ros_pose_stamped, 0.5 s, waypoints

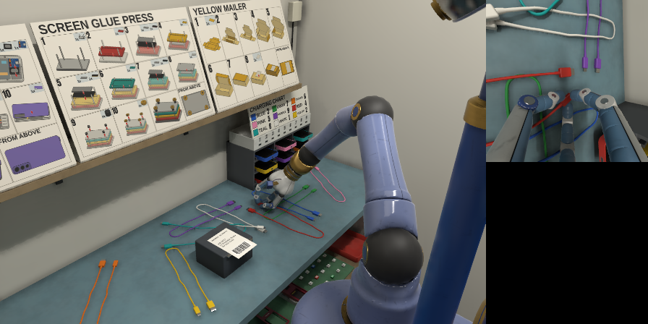R 588 -257 17, 52 30 -80, 78 -56 30, 12, tips 0 -12 146, 12 7 146, -13 9 146. Base. Camera -129 665 759, 59 -67 -45, -75 -66 0
pose: {position: {x: 0.5875, y: -0.2573, z: 0.0175}, orientation: {x: 0.823, y: 0.471, z: 0.318, w: 0.000}}
gripper: {position: 0.0118}
thumb: {thumb_x: 0.0000, thumb_y: -0.0121, thumb_z: 0.1458}
index: {index_x: 0.0121, index_y: 0.0074, index_z: 0.1461}
middle: {middle_x: -0.0127, middle_y: 0.0087, middle_z: 0.1463}
base: {forward: 0.0000, left: 0.0000, turn_left: 0.000}

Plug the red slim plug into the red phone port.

pose: {position: {x: 0.5852, y: -0.2591, z: 0.0164}, orientation: {x: 0.752, y: 0.431, z: 0.498, w: 0.002}}
gripper: {position: 0.0111}
thumb: {thumb_x: 0.0000, thumb_y: -0.0125, thumb_z: 0.1459}
index: {index_x: 0.0118, index_y: 0.0071, index_z: 0.1457}
middle: {middle_x: -0.0117, middle_y: 0.0065, middle_z: 0.1457}
base: {forward: 0.0000, left: 0.0001, turn_left: 0.000}
